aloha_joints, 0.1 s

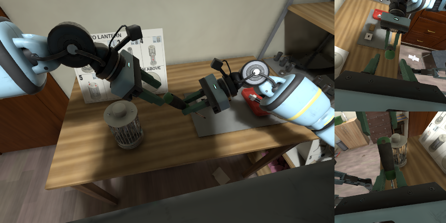R joints 62 50 -41 109 -70 62 -54, 461 -133 966, 1 88 -47, 100 -2 0, 26. L joints 118 29 -91 104 -70 48 -23, 463 -51 1046, -3 -71 -71, -100 3 0, 56. Torso joints 433. Base. Head -12 52. Camera 173 -16 1337, 60 -13 -79, -21 -98 0
[2.054, 0.501, -1.581, 1.814, -1.225, 0.837, -0.397, 0.51, 1.084, 0.880, -0.707, 1.903, -1.219, 1.089, -0.943, 0.24, 0.433, 0.000, 0.000, 0.000, -0.209, 0.909]

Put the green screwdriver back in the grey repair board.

[2.081, 0.584, -1.577, 1.871, -1.205, 0.849, -0.379, 0.51, 1.088, 0.925, -0.727, 1.850, -1.245, 1.155, -0.987, 0.18, 0.436, 0.000, 0.000, 0.000, -0.208, 0.909]
